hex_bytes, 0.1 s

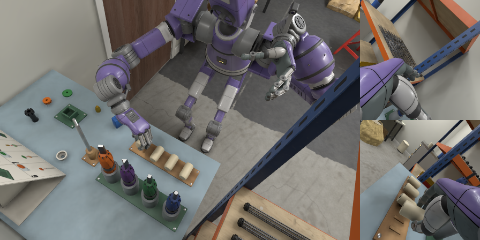R -68 732 391, 7 96 -27, 82 -21 -53, 27, tips 15 27 124, 21 69 125, 4 70 125, -12 64 122. L 235 379 409, -89 9 -46, -46 -9 88, 96, tips 15 12 123, 21 -106 124, 4 -106 125, -13 -107 122. Camera 801, 8 83 56, 100 -10 0

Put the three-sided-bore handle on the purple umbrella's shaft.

7C683575186573A828DFD800800800800800800800800800800800800800800800800800800000800800800800800800800800800800800800
